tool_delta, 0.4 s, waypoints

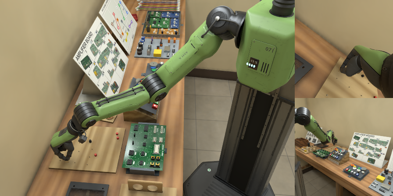R -326 847 674, 0 100 -5, -100 0 0, 0, tips 15 41 123, 17 53 124, 7 45 63, -10 42 56. Base. Camera 894, -1 64 77, 100 2 0

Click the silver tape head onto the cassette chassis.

R522477345500500503500t501508497i502493497m500500500r500500500 B500500500
